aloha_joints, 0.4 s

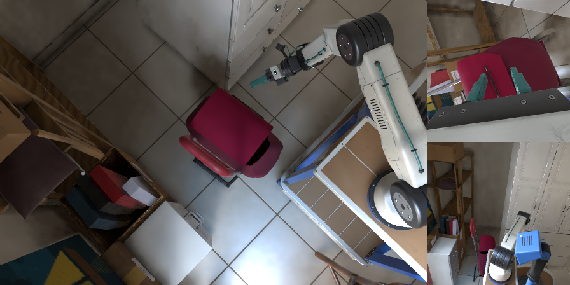R joints 113 74 96 -92 -54 -88, 188 -609 553, 72 -37 -58, -58 12 -80, 52. Camera 639 -394 2151, -11 -11 -99, -70 71 0
[1.969, 1.291, 1.683, -1.613, -0.950, -1.528, 0.48]

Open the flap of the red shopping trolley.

[2.030, 1.475, 1.496, -1.774, -1.071, -1.773, 0.48]
